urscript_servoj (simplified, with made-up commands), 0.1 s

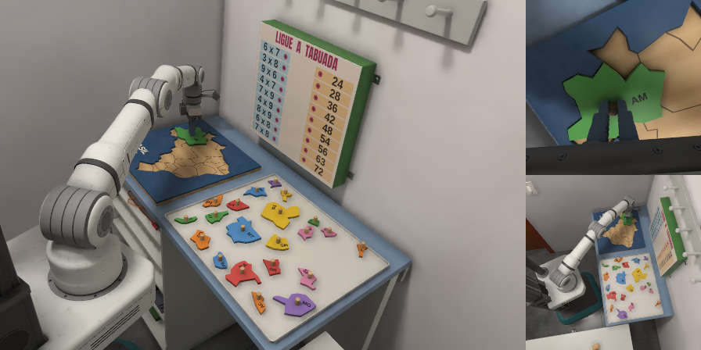R joints -24 71 36 0 73 60, 748 312 796, 0 -1 -100, -59 -81 1, 10. Torso joints 430. Camera -298 -617 1580, 71 41 -57, 56 -82 10
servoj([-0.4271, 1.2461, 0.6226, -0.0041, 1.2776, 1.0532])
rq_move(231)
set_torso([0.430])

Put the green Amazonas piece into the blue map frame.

servoj([-0.4281, 1.2461, 0.6235, -0.0044, 1.2775, 1.0540])
rq_move(197)
